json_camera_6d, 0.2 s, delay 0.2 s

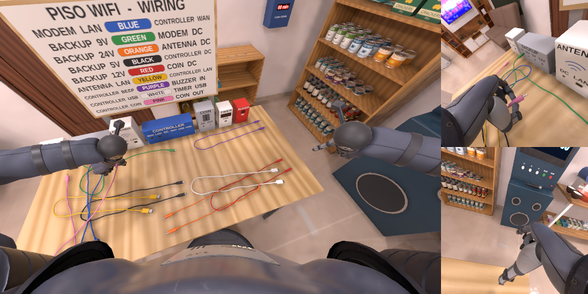R 423 3 564, -3 27 96, 100 -8 6, 72, tips 15 -12 123, 15 106 124, 6 43 74, -10 40 66, -21 39 60. L -426 79 611, -1 44 90, 100 -7 5, 1, tips 19 -34 106, 19 -56 108, 7 -45 63, -10 -43 56, -22 -42 51. Base. Head 0 54. Camera 623, 0 -58 -81
{"right": {"position": [0.423, 0.003, 0.564], "rotation": [-0.090, -0.959, 0.269, 0.995, -0.078, 0.055], "gripper": 0.072, "thumb": [0.015, -0.012, 0.123], "index": [0.015, 0.106, 0.124], "middle": [0.006, 0.043, 0.074], "ring": [-0.010, 0.040, 0.066], "little": [-0.021, 0.039, 0.060]}, "left": {"position": [-0.426, 0.079, 0.611], "rotation": [-0.084, -0.896, 0.436, 0.996, -0.069, 0.050], "gripper": 0.001, "thumb": [0.019, -0.034, 0.106], "index": [0.019, -0.056, 0.108], "middle": [0.007, -0.045, 0.063], "ring": [-0.010, -0.043, 0.056], "little": [-0.022, -0.042, 0.051]}, "base": [0.000, 0.000, 0.000], "head": [0.001, 0.948]}

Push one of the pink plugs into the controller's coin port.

{"right": {"position": [0.423, 0.004, 0.564], "rotation": [-0.090, -0.959, 0.269, 0.995, -0.078, 0.056], "gripper": 0.072, "thumb": [0.015, -0.012, 0.123], "index": [0.016, 0.106, 0.124], "middle": [0.006, 0.043, 0.074], "ring": [-0.010, 0.040, 0.066], "little": [-0.021, 0.039, 0.060]}, "left": {"position": [-0.425, 0.079, 0.611], "rotation": [-0.085, -0.896, 0.436, 0.996, -0.069, 0.050], "gripper": 0.000, "thumb": [0.019, -0.039, 0.104], "index": [0.019, -0.051, 0.105], "middle": [0.007, -0.045, 0.063], "ring": [-0.011, -0.043, 0.056], "little": [-0.022, -0.042, 0.051]}, "base": [0.000, 0.000, -0.214], "head": [0.002, 0.948]}
